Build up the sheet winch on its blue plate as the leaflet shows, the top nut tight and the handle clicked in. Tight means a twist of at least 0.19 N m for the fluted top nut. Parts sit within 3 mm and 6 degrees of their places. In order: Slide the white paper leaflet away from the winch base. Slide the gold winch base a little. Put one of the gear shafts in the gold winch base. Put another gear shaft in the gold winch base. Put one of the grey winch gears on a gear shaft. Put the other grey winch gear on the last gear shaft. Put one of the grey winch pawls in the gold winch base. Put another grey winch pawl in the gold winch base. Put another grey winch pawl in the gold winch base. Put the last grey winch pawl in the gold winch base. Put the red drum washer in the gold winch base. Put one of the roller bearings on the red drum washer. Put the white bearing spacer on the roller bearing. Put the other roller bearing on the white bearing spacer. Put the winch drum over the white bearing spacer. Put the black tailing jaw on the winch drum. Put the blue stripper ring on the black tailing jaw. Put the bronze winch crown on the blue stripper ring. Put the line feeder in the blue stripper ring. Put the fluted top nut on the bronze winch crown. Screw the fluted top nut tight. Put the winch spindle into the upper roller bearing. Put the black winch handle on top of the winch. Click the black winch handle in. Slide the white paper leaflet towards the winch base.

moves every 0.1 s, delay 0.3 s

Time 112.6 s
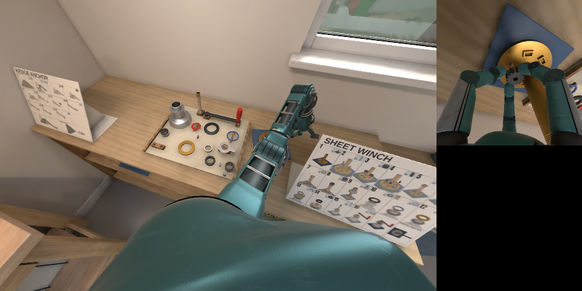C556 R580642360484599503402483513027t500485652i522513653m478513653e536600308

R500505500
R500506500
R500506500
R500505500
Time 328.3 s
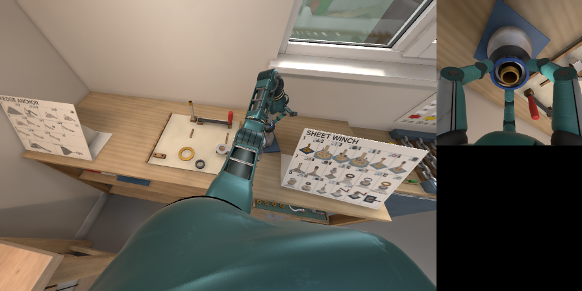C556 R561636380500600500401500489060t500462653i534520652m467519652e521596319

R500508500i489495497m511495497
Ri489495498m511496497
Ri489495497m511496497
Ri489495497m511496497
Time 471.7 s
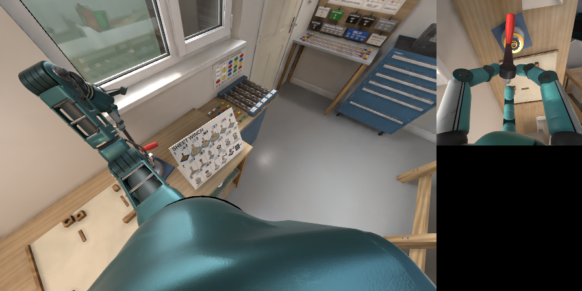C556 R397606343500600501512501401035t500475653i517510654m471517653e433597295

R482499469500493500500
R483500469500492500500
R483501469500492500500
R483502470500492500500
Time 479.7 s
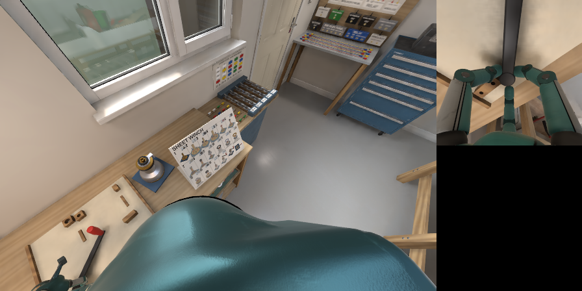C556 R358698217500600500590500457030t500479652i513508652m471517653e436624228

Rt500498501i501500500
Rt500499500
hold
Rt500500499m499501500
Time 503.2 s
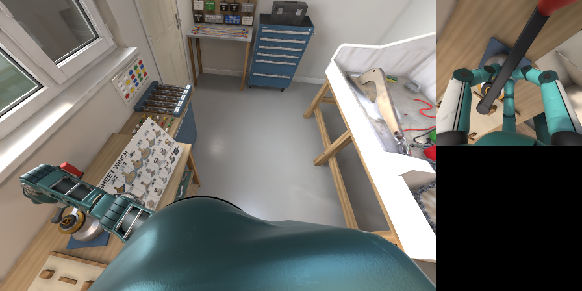C556 R344656293486599506599514509016t500476653i511506648m489506647e430615268

R501501500503500500500i493491494m507490494
R501500500i493491495m507490495
Ri493491495m507490495
Ri493491495m507490495
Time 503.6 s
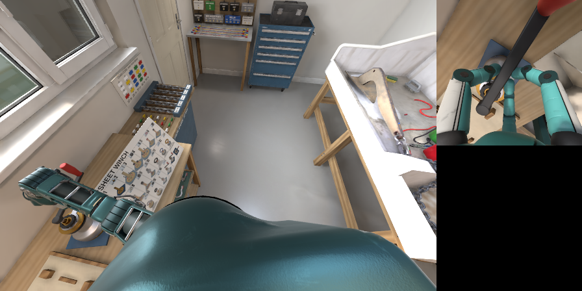C556 R343657293484598510598515509016t500476653i511506648m489506647e431617267

Ri493491494m507490494
Ri493491494m507490494
R500500500501500501500i493491494m507490494
R500501499502501501500i493491494m507490495
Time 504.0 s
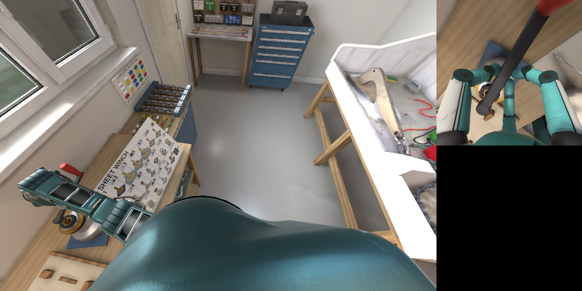C556 R344657293485598511599514509016t500476653i511506648m489506647e431617267

R501502499i493491494m507490495
R501502499502501500500i493491494m507490495
R500503500i494491495m507490495
R500505499i494491495m507490495
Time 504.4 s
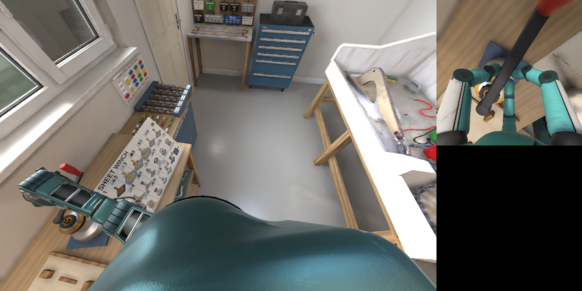C556 R343657292484598513599515509016t500476653i511506648m489506647e431618266

R500506500i494491495m507490495
R501506500i494491495m507489495
R500506500i494491495m507489495
R500505500i494491495m507489495
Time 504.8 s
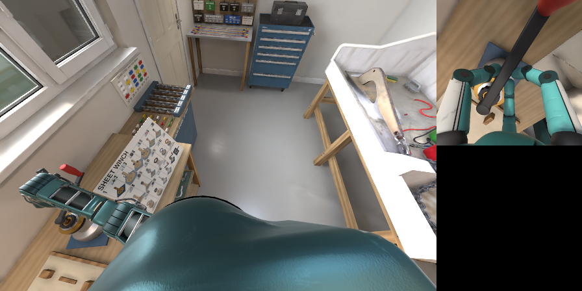C556 R344659293485598514599514508016t500476653i511506648m489506647e431618265

R501503500i494491494m507489494
R501501500i493491494m507489494
Ri493491494m507489494
Ri493491495m507489495
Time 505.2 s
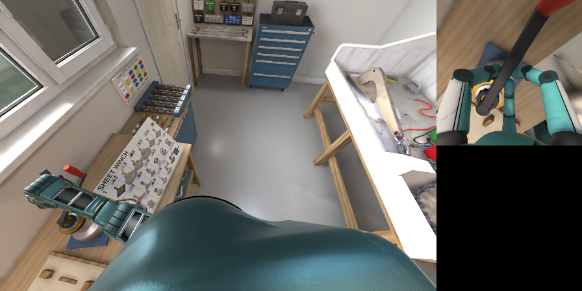C556 R343661293484598514599514508016t500476653i511506648m489506648e432619265

Rt500515494i496494497m505494497
Rt500504499i499498499m501498499
Rt500499500i501500500m499500500
Rt500499500i501501500m499501500
Rt500499499i502501500m498501500
Rt500499499i502501500m497501500
Rt500495499i509505501m491505502
Rt500493500i512507503m486508504
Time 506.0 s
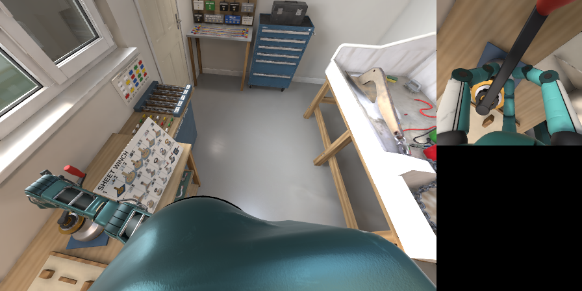C556 R344662293484598514599515508020t500473653i512507649m488507648e432619265

Rt500496500i511506503
Rt500500499i507504503
Rt500501499i504502501m497502501
Rt500501500
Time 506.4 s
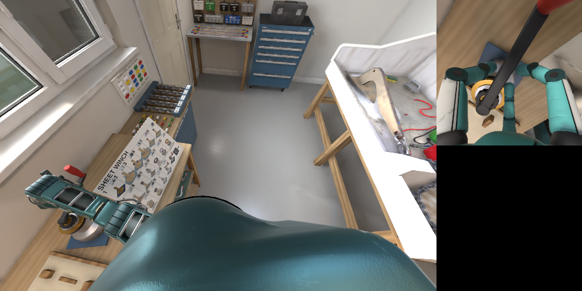C556 R344662293485598514599514509042t500467653i523513651m476514651e432619265

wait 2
R500498500
R500492500
R500486500i501500500
R500484500
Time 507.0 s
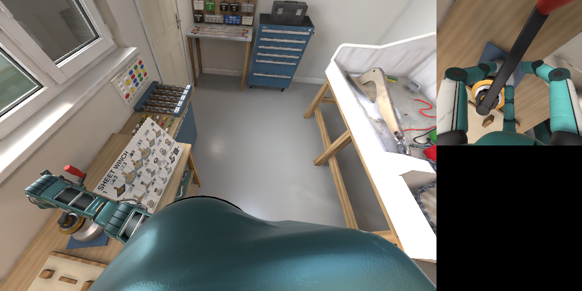C556 R344661293484598514599514509046t500468652i527516652m473516652e432619265

R500487500
R500492500
hold
hold
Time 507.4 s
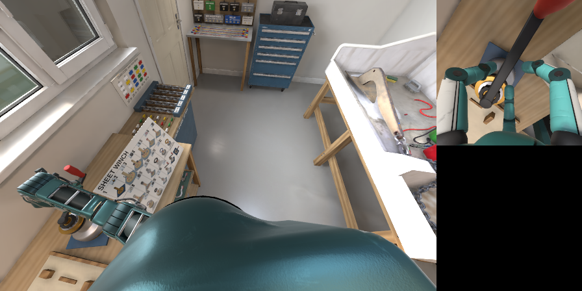C556 R343656293484598514599515508046t500468652i527516652m473516652e431618266

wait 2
R500496494t500501500i499500500
R500492487499500500500t500505500i496498500m503498500
R500491482499500499500
R500494481498500498500t500505500i496498500
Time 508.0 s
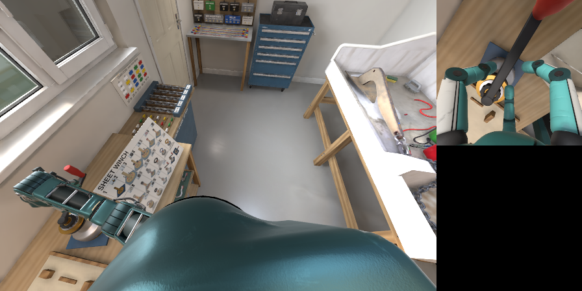C556 R343655292484598514599514508046t500468652i528516652m473516652e431617265

R499496480497500497500t500505500i496498500m503498500
R499499480497500496500t500505500i496498500
R499500480497500496500t500505500i496498500m503498501
R500501480496500496500t500505500i496498500m503498500
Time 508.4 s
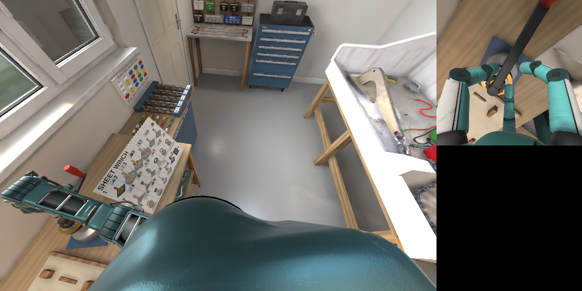C556 R343652285486598512599513508037t500474652i523514652m476514652e429617262

R500501480496500496500t500505500i496498500m504498500
R499501481497500496500t500505500i496498500m504498500
R499505486498500497500t500505500i496498500m504498500
R500508492498500498500t500505500i496498500m504498500
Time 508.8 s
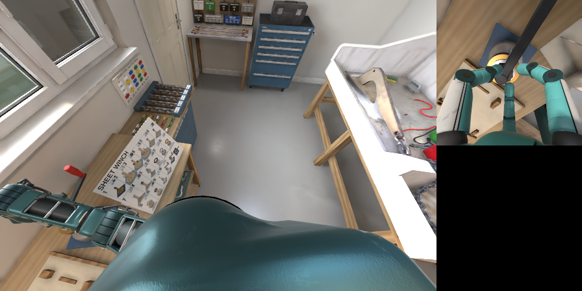C556 R343652277492599507599508508027t500481652i519511652m479512652e427615260

R500507496t500505500i496498500m504498500
Rt500505500i496498500m504498500
Rt500505500i496498500m504498500
Rt500505500i496497500m504498500
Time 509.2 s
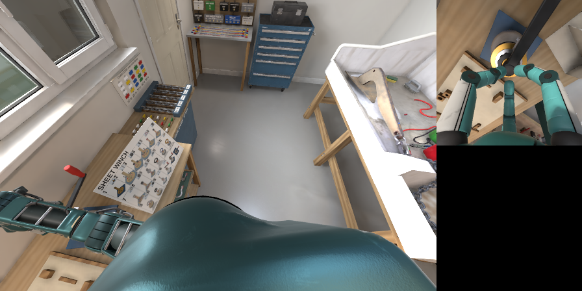C556 R343654272496600504600504507015t500487652i514508652m484509652e426614258

Rt500505500i496497500m504498500
Rt500503500i495497500m504497500
Ri495497500m505497500
Ri495497499
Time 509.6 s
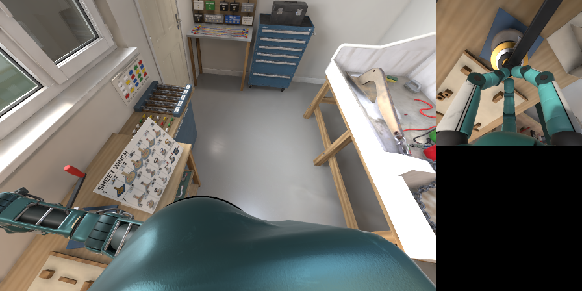C556 R343655271496600504600504508004t500493653i510506653m488507653e426614258

Rm506497499
Rt500505497i493496496m505497497
Rt500506497i493496496m505497496
Ri493496496
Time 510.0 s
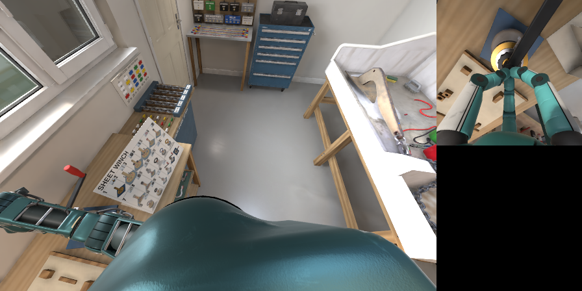C556 R343655271496600504600504508000t500493654i508504654m492505654e426614258

Rm505497497
hold
R501501500
R501503500t500505497
R500504500i494497496
R500504500t500504497
R500504500t500504498
R500505500
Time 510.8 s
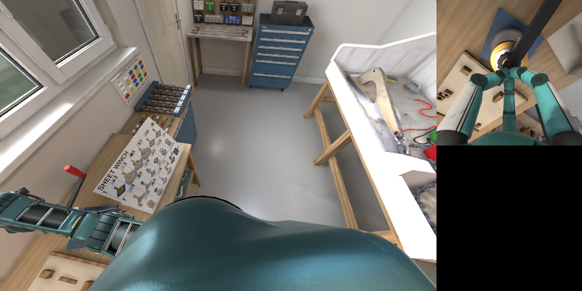C556 R343656271496600504600504508000t500494653i507504654m492505653e426614258

R500507500500500500500i495497497
R500508500
R500510500
R500512500m504498498
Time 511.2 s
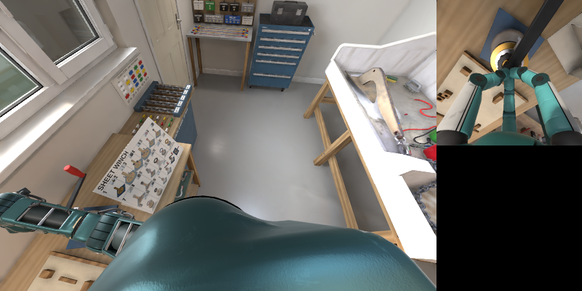C556 R342656271495600504600505508000t500494653i507504653m492504652e426615258

R500513500t500510494i487493492m512493493
R500515500t500524484i471483477m528484478
R500516500t500534472i460477457m539478459
Rt500535471i459476455m539477457
